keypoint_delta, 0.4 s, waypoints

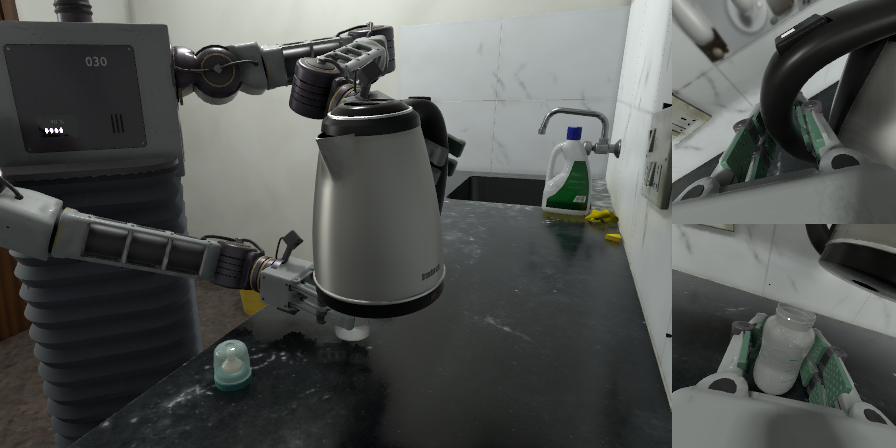R 18 317 636, 89 12 -44, -44 1 -90, 52. L 132 89 590, 71 40 -58, -67 13 -73, 32. Camera 377, -1 29 96, 100 3 0

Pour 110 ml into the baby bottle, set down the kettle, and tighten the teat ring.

R500502500495500490504500509 L486500478505497506492503493
